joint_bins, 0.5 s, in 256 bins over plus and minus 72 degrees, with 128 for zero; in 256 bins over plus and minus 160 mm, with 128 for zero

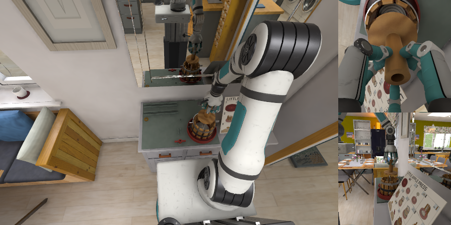R joints 15 25 120 -1 33 17, 498 -115 291, 2 -1 -100, 86 -52 2, 28, tips 0 -19 143, 21 -2 144, 17 16 145, -14 19 145, -17 -11 143. Torso joints 929. Base. Camera 11 181 1017, 55 -5 -83, -9 -100 0

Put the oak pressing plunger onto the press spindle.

128 129 128 128 127 128 21 128 130 127 126 129 126 127 126 125 130 125 125 130 130 126 128 128 128 128
